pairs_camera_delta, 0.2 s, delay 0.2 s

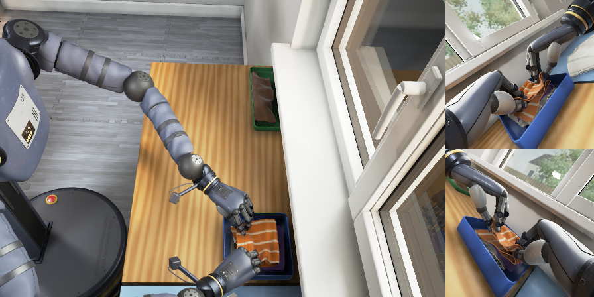R 64 289 1069, 41 14 90, 65 -74 -18, 0, tips 15 39 125, 21 51 126, 4 50 125, -12 47 121, -27 49 110. L 53 222 1117, 41 81 41, -66 -4 75, 0, tips 15 -39 126, 22 -53 127, 4 -50 126, -13 -47 122, -27 -49 109. Base. Camera 1846, 5 -59 -80

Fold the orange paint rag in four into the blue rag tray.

R: position x=+2 y=+1 z=+1 rotation rx=-2.7 ry=-3.6 rz=+1.8 thumb thumb_x=+2 thumb_y=+23 thumb_z=-9 index index_x=-2 index_y=-14 index_z=-6 middle middle_x=+0 middle_y=-5 middle_z=-3 ring ring_x=+0 ring_y=+0 ring_z=+0 little little_x=+0 little_y=+0 little_z=+0 | L: position x=+0 y=+4 z=+4 rotation rx=+2.7 ry=-2.9 rz=+2.9 thumb thumb_x=+0 thumb_y=-14 thumb_z=-4 index index_x=-1 index_y=+9 index_z=-3 middle middle_x=+1 middle_y=+5 middle_z=-3 ring ring_x=+0 ring_y=+0 ring_z=+0 little little_x=+0 little_y=+0 little_z=+0 | base forward=+0 left=+0 turn_left=+0.0
